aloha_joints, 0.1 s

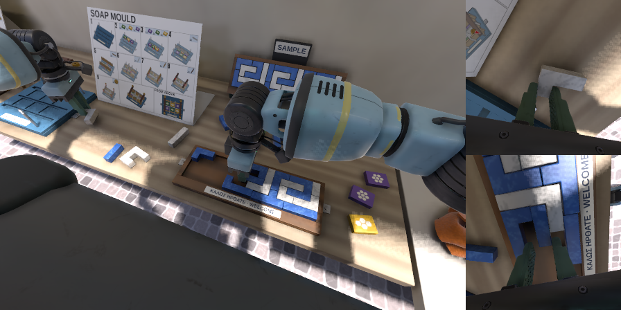R joints 113 -2 -96 87 88 -85 -3, 427 92 907, 1 -1 -100, -100 -5 -1, 25. L joints 112 71 -97 51 -85 81 -86, 472 691 901, 0 1 -100, -91 -41 -1, 18. Torso joints 427. Base. Head 21 53. Camera 173 27 1327, 56 21 -80, 36 -93 0
[1.955, 1.234, -1.701, 0.888, -1.480, 1.422, -1.499, 0.17, 1.970, -0.033, -1.673, 1.519, 1.537, -1.477, -0.061, 0.23, 0.427, 0.000, 0.000, 0.000, 0.366, 0.926]

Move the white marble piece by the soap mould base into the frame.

[2.017, 1.265, -1.691, 0.981, -1.516, 1.492, -1.399, 0.09, 1.999, -0.047, -1.658, 1.428, 1.572, -1.490, -0.403, 0.28, 0.427, 0.000, 0.000, 0.000, 0.365, 0.926]
